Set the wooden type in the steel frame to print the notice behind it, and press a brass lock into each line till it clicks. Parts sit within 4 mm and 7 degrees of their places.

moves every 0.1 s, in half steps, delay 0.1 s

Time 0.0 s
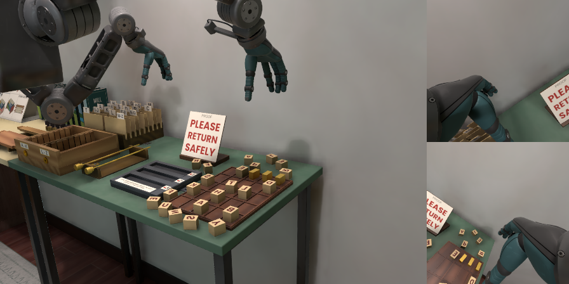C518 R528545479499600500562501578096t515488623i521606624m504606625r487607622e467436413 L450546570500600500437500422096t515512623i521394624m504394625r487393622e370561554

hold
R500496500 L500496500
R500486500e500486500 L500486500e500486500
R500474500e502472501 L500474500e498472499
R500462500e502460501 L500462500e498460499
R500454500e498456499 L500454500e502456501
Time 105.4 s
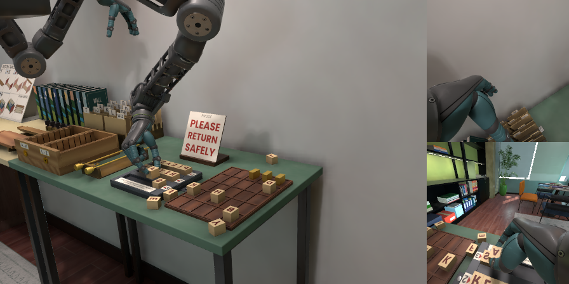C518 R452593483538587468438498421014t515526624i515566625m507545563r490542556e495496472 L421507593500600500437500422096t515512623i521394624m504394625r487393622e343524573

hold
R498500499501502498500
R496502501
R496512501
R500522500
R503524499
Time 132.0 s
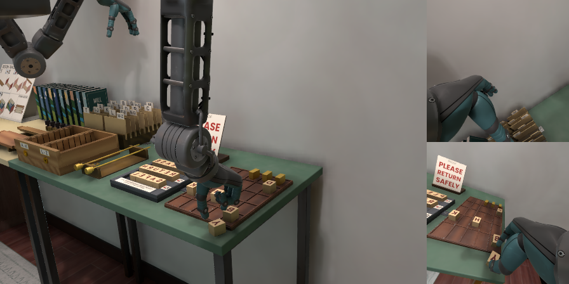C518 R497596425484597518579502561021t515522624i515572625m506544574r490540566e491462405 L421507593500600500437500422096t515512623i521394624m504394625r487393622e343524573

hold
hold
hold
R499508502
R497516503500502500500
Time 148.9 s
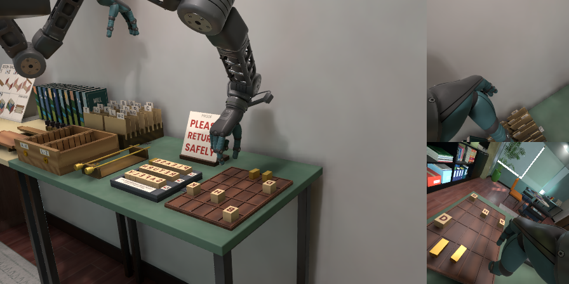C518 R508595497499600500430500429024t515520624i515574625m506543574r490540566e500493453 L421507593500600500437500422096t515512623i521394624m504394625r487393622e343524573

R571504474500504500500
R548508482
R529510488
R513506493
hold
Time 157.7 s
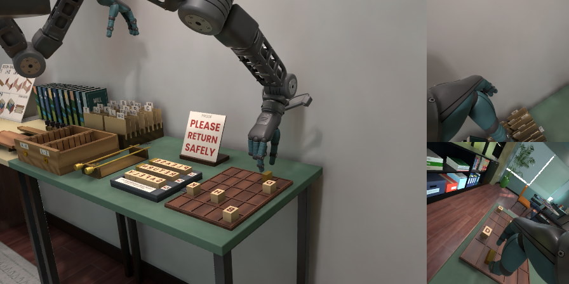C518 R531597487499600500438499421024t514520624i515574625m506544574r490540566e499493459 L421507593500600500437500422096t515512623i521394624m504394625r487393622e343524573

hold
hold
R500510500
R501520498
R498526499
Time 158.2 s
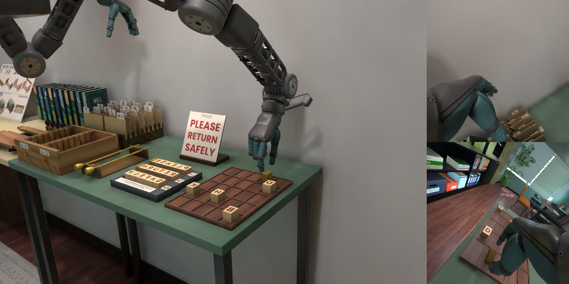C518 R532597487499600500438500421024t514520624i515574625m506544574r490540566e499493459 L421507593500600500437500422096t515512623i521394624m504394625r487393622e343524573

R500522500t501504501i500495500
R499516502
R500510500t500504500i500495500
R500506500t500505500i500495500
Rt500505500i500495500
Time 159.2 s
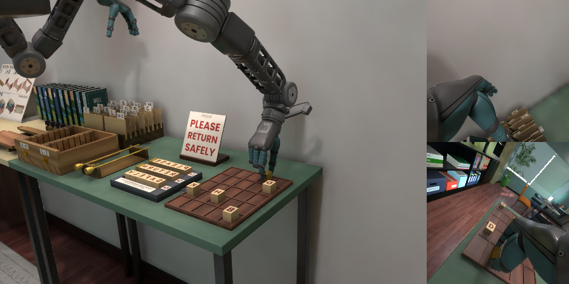C518 R531603487499600500438500421014t515526624i515566625m506544573r490540565e497497463 L421507593500600500437500422096t515512623i521394624m504394625r487393622e343524573

R498466499t501515496m500500497r500500497
R492454500m500500497r500500497
R476460503m500500497r500500497
R456476505m500500497r500500497
R430490509
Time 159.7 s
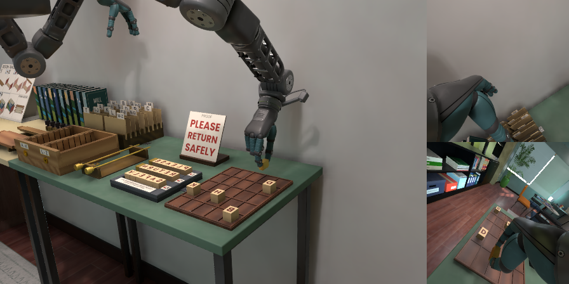C518 R528593487500600501438500421013t515527624i515566625m506544568r490540560e500491455 L421507593500600500437500422096t515512623i521394624m504394625r487393622e343524573

R411498510m500500497r500501498
R397500514
R390500516m500500497r500501498e500496481
R386500515e500498487
R386500516
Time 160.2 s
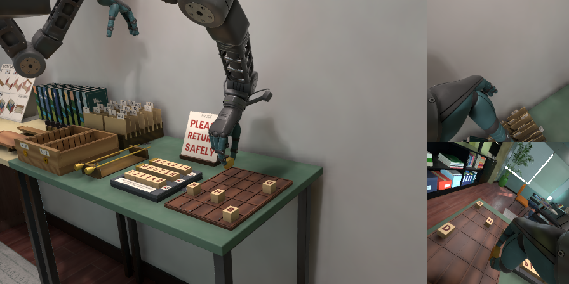C518 R502592490499600500438500421013t515527624i515566625m507544564r490541557e501488447 L421507593500600500437500422096t515512623i521394624m504394625r487393622e343524573

R384500514m500501499r499502499
R384500516
R384500516
R384500516
R386500516
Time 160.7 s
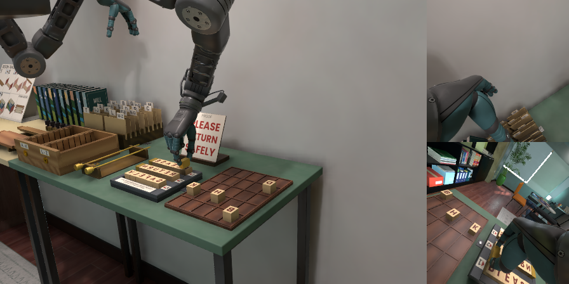C518 R471592494499600500438500421013t515527624i515566625m507545562r489543555e499492447 L421507593500600500437500422096t515512623i521394624m504394625r487393622e343524573

R386500515
R386500515
R391500514
R405500514
R425502512
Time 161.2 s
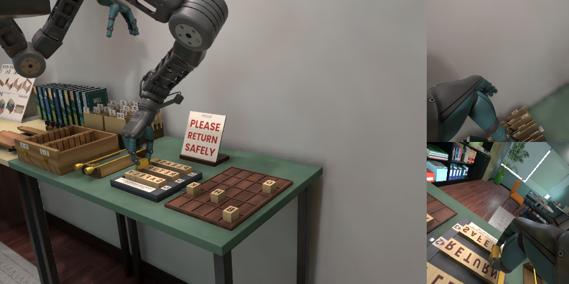C518 R441592498498600500438499421013t515527624i515566625m507545562r489543555e495500453 L421507593500600500437500422096t515512623i521394624m504394625r487393622e343524573

R450506507
R470508503
R485506500
Re502498507
hold
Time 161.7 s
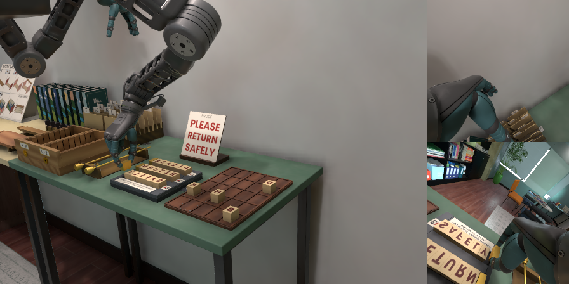C518 R431593499498600500438499422013t515527624i515566625m507545562r489543555e491505458 L421507593500600500437500422096t515512623i521394624m504394625r487393622e343524573

hold
R501510503498502499500
R501520503
R502522501
R503518497
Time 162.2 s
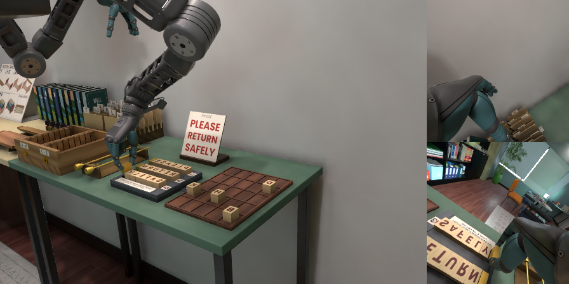C518 R431596500499600499437498422013t515527624i515566625m507545562r489543555e491506459 L421507593500600500437500422096t515512623i521394624m504394625r487393622e343524573

R504516495
R501516498500502500500t501511497i501490497
R500514500t500504499i500496499
R500510500t500499500i500501500
Rt500497500i500503500
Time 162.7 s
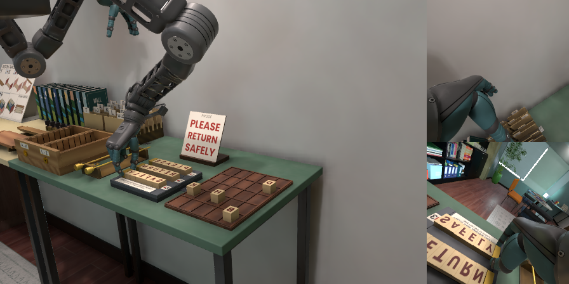C518 R432600499498600499437498423014t515527624i515567625m507545562r489543555e490507460 L421507593500600500437500422096t515512623i521394624m504394625r487393622e343524573

Rt500496500i500504500
R502500501
Rm500499503r500499503
Rm500499506r501497506
Rr501497506
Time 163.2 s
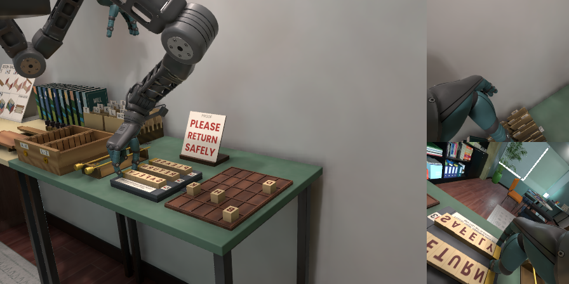C518 R432600499499600499437498423020t514522624i515571625m507544564r489543557e489507460 L421507593500600500437500422096t515512623i521394624m504394625r487393622e343524573

R500496500i500501500m500500506r500498506
R500488500m500500506r500500505
R500482500500498500500
R500478500
R500480500500498500500t501511500i501488500m500500502r500500501
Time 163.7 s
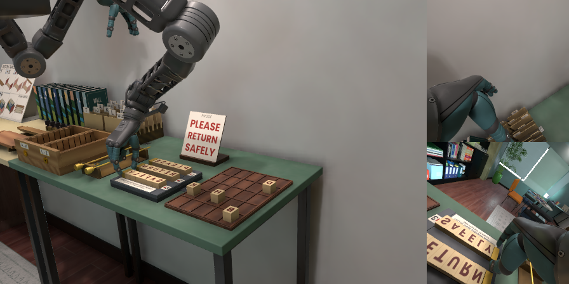C518 R432598499499600499437498422021t514522624i515572625m507544573r490540565e490507459 L421507593500600500437500422096t515512623i521394624m504394625r487393622e343524573

R501484498
R501490498t500511500i501488500
Rt500503499i500496499
Rt501513496i502486495m500500497r500500498
Rt500501499i500496499m499500500r500500499
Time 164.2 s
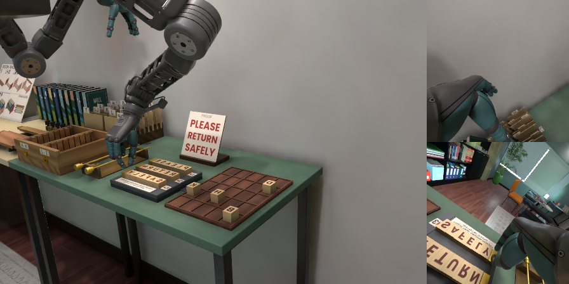C518 R432595499499600499438498422002t515534624i516558625m507544575r490540566e491505459 L421507593500600500437500422096t515512623i521394624m504394625r487393622e343524573

Rt501511497i502487496m500500498r500500498
Rt502520491i504480490m500500497r500500497
Rt499497502i499506502m500500501r500500501
Rt500496502i499504502m500500502
Rt500495502i499507503r500500503
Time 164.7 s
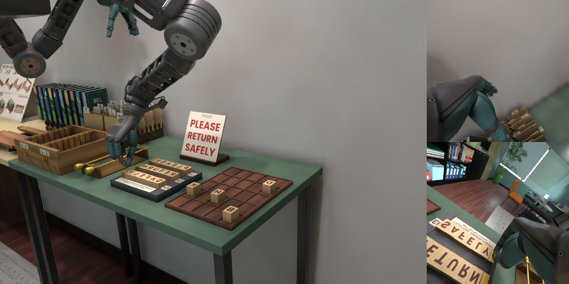C518 R432595499499600499438498422000t515539623i517553624m506543573r490540564e491505459 L421507593500600500437500422096t515512623i521394624m504394625r487393622e343524573

R497504501t500498501m500500501
R497510501501500503500
R498516499
R499520496
R500520494
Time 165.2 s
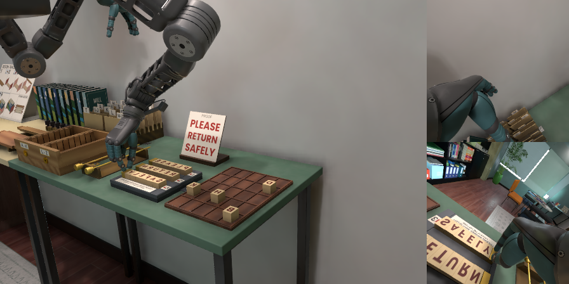C518 R432597499497600500438498422000t515536624i516557626m506543574r490540566e491506459 L421507593500600500437500422096t515512623i521394624m504394625r487393622e343524573

R500522494
R498526493t500501500
R496528492497500501500
Rt500502500i499501500
R499528491i499502500
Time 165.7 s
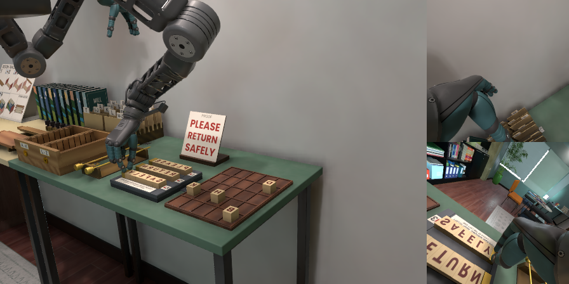C518 R432597499497600499438497422000t515535624i516557626m506543574r490540566e490506459 L421507593500600500437500422096t515512623i521394624m504394625r487393622e343524573

R498524493500500500500
R499514496t501502500
R498502499500500500500
R499488502
R507480511
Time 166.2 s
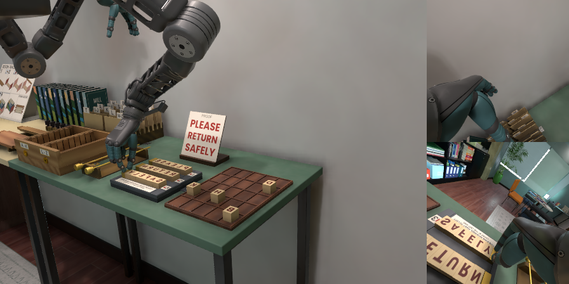C518 R432597499498600500438498422000t515537624i516558625m506544574r490540566e490506459 L421507593500600500437500422096t515512623i521394624m504394625r487393622e343524573

R521482526t500499500
R530492539i500499500
R535502549
R531508541
R517514524
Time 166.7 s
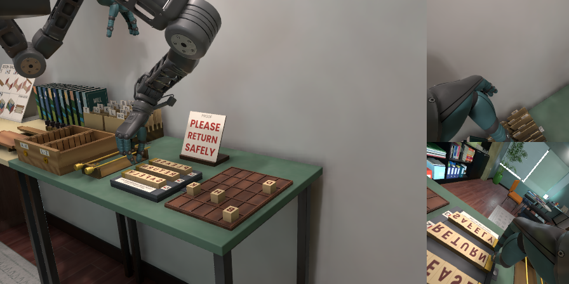C518 R438595507497600500438498422000t515536624i516557626m506544574r490540566e491505462 L421507593500600500437500422096t515512623i521394624m504394625r487393622e343524573

R506516508
R501518498
R500520494
R499524491498500499500
R497528491i500501500
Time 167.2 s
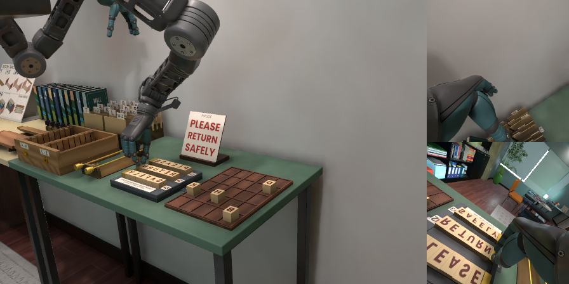C518 R440597509497600499438498422000t515536624i516557625m506544574r490540566e490506464 L421507593500600500437500422096t515512623i521394624m504394625r487393622e343524573

R495530490
R497532489
hold
R499526491t500503499i500498499
R499516496t500508498i501493498m500500498r500500498
R501502498500500500500t501513496i502488496m500500497r500500497
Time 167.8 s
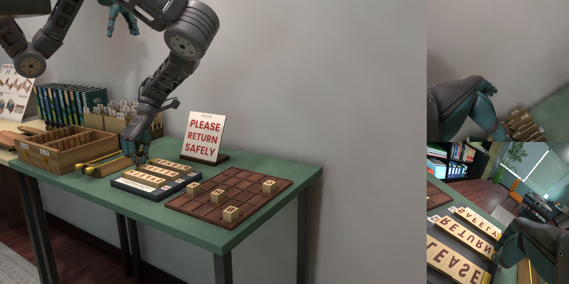C518 R440598509498600499438498422000t515536624i516557625m506544574r490540566e490506465 L421507593500600500437500422096t515512623i521394624m504394625r487393622e343524573

R500488500t502517494i503484494m500500497r500500497
R505478510t500496501i499505502m500500502r500500502
R521482527i499506502m500500502
R532492539m500500502
R536502545
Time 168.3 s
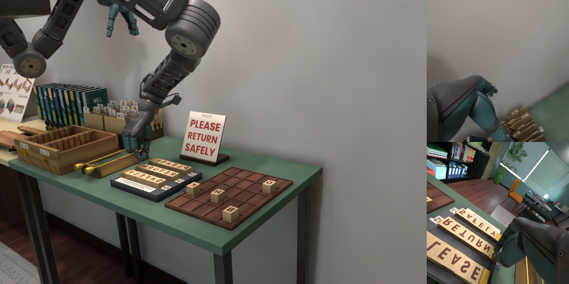C518 R442595512498600499438498422000t515539623i516555625m506544574r490540566e491505466 L421507593500600500437500422096t515512623i521394624m504394625r487393622e343524573

R532508539
R519512525
R506518506
R499522496
R498522493
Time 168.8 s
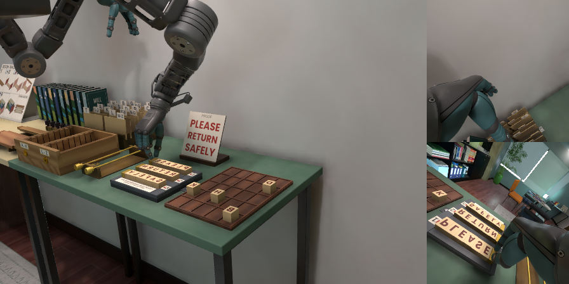C518 R448597519498600499438498422000t515537624i516557625m506544574r490540566e489505471 L421507593500600500437500422096t515512623i521394624m504394625r487393622e343524573

R497526491498500499500
R495530488
R493532487t500504499i500496499m500500499r500500499
R496534486t500509497i501492497m500500497r500500497
Rt501514495i502487495
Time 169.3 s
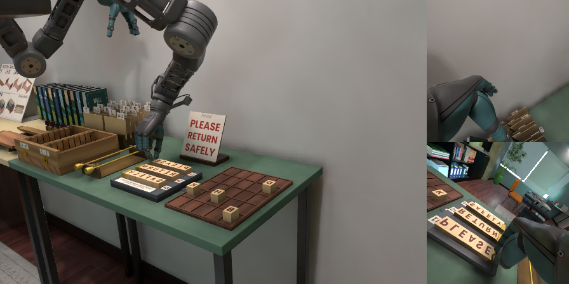C518 R448598519498600499438498422000t515536624i516556625m506544574r490540566e489506471 L421507593500600500437500422096t515512623i521394624m504394625r487393622e343524573

R497528491t501515495i502486495m500500497r500500497
R495500496i502489496m500500497r500500497
Rm500500497r500500497
R494500498499500502500m500500497r500500497
Rm500500497r500501497
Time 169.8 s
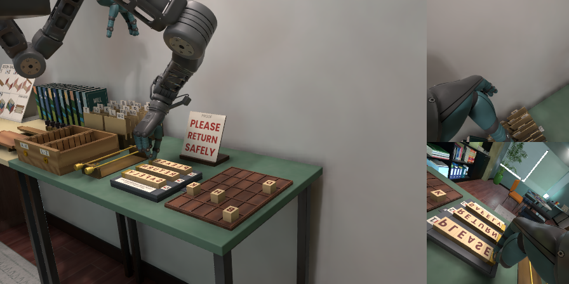C518 R447598518498600498438498422000t514541622i517551623m506544569r490541561e489506471 L421507593500600500437500422096t515512623i521394624m504394625r487393622e343524573

R500500500m500500497
R499498497t501495502i499507502m500500503r500499506
R500492500 L500502500
R500488500m500500504
R500486500i499503501m500500502r500500502
